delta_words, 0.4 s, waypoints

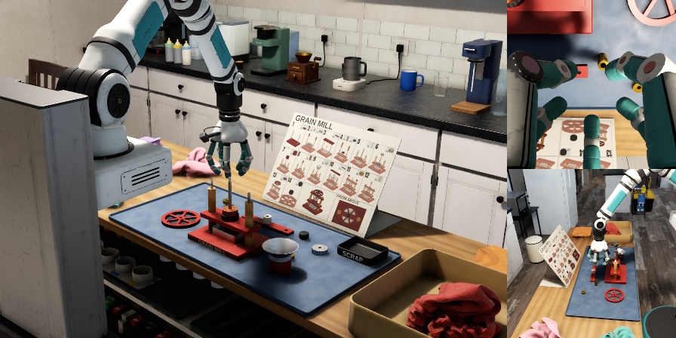R -65 631 1760, 0 100 1, 13 -1 99, 54, tips 0 -35 147, 33 -11 147, 20 28 147, -20 28 147, -33 -11 147. Base. Camera 804, 0 34 94, 100 0 0

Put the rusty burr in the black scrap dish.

R right 5 up 67 near 117 tipaway 0 open 1t500500500i501500500m500500500r500501500l500500500
